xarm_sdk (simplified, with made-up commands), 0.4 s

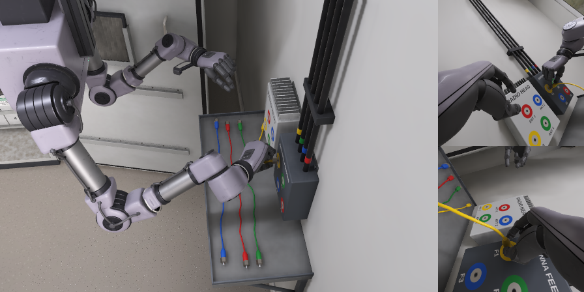R 579 -196 213, 71 20 -68, 12 91 40, 2, tips 15 34 124, 21 58 125, 5 45 62, -12 43 56, -28 40 51. L 489 60 275, 58 -60 -55, -34 43 -83, 13, tips 15 -27 125, 22 -66 125, 5 -44 74, -11 -40 66, -27 -37 60. Base. Camera 380 -912 1211, 4 62 -79, 100 -9 -1
right.set_servo_cartesian([578.5, -196.4, 212.7, 149.7, 38.5, 152.5])
right.set_gripper_position(20)
right.move_thumb(15.1, 34.0, 123.8)
right.move_index(21.4, 57.9, 125.0)
right.move_middle(5.0, 44.6, 62.4)
right.move_ring(-11.8, 42.7, 55.5)
right.move_little(-27.7, 40.1, 50.8)
left.set_servo_cartesian([489.1, 60.1, 275.3, -123.5, 2.4, -137.8])
left.set_gripper_position(116)
left.move_thumb(15.2, -26.7, 124.7)
left.move_index(22.2, -66.0, 125.2)
left.move_middle(5.0, -43.8, 74.2)
left.move_ring(-11.3, -40.1, 66.3)
left.move_little(-27.0, -37.3, 59.7)
base.move(0.0, 0.0, 0.0)

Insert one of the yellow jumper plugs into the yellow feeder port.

right.set_servo_cartesian([597.6, -197.7, 216.4, 149.4, 38.9, 152.2])
right.set_gripper_position(0)
right.move_thumb(18.6, 60.7, 112.8)
right.move_index(19.4, 32.0, 112.0)
right.move_middle(5.0, 44.7, 62.3)
right.move_ring(-11.5, 41.8, 56.2)
right.move_little(-27.4, 39.8, 51.3)
left.set_servo_cartesian([491.3, 60.2, 276.4, -123.5, 2.5, -137.8])
left.set_gripper_position(115)
left.move_thumb(15.3, -26.8, 124.8)
left.move_index(21.9, -66.2, 125.2)
left.move_middle(5.0, -44.1, 74.0)
left.move_ring(-11.3, -40.1, 66.4)
left.move_little(-27.0, -37.3, 58.9)
base.move(0.1, 0.0, 0.0)
